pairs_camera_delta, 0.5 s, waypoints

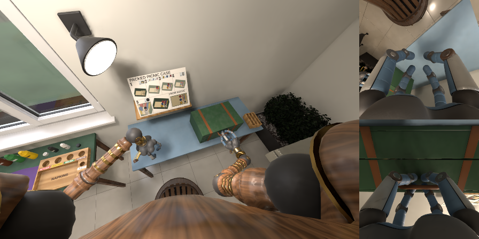R 416 127 1115, -31 -67 68, -72 -30 -63, 21, tips 0 -20 179, 19 0 179, 0 20 179, -20 0 179. L -192 230 873, 17 52 84, -92 40 -6, 40, tips 0 30 179, 29 0 179, 0 -29 179, -29 0 179. Base. Camera 1147, 0 -54 -84

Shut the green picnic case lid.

R: position x=+0 y=-1 z=-5 rotation rx=+0.0 ry=+0.0 rz=+0.0 grip=+13 thumb thumb_x=+0 thumb_y=-9 thumb_z=+0 index index_x=+9 index_y=+0 index_z=+0 middle middle_x=+0 middle_y=+8 middle_z=+0 ring ring_x=-8 ring_y=+0 ring_z=+0 | L: position x=+0 y=+0 z=+0 grip=+1 thumb thumb_x=+0 thumb_y=+0 thumb_z=+0 index index_x=+0 index_y=+0 index_z=+0 middle middle_x=+0 middle_y=+0 middle_z=+0 ring ring_x=+0 ring_y=+0 ring_z=+0 | base forward=+0 left=+0 turn_left=+0.0
